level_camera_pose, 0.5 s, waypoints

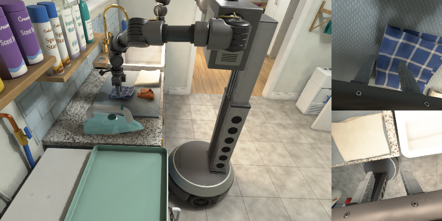R -24 454 1378, -1 99 -17, 1 17 99, 50. L -246 623 982, 0 100 0, -1 0 100, 46. Base. Camera 681, 3 61 80, 100 -5 0
R494613595499599483501517599050 L438656495500600500499500600046 B500500500

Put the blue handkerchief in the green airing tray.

R494613594 L439663495499600500499500600046 B500500501
